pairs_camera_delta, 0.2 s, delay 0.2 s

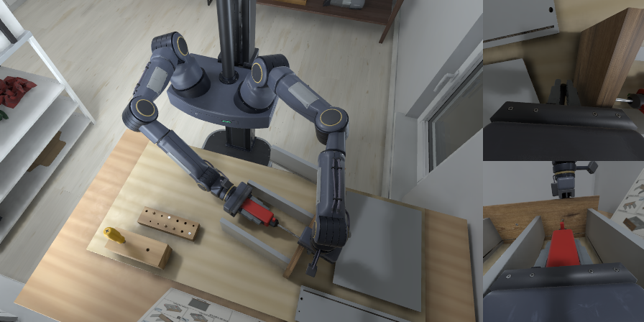R 68 182 948, 82 53 -20, -56 71 -42, 42. L 224 287 881, 3 51 86, -84 -45 30, 11. Base. Camera 988, -2 -51 -86

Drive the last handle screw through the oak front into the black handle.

R: position x=+0 y=-1 z=+0 rotation rx=-0.1 ry=-0.1 rz=-0.3 grip=-10 | L: position x=+1 y=-1 z=-2 rotation rx=-0.2 ry=+0.0 rz=-0.1 grip=-11 | base forward=+0 left=+0 turn_left=+0.0
